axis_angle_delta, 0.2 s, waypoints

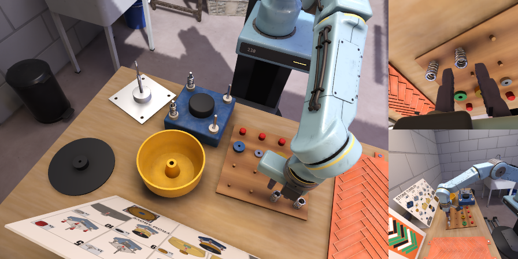R 733 159 70, 0 0 -100, -21 -98 0, 28. Base. Camera 1013 39 605, -54 -20 -82, -38 93 3

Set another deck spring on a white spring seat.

position: 0.0 0.0 -0.3
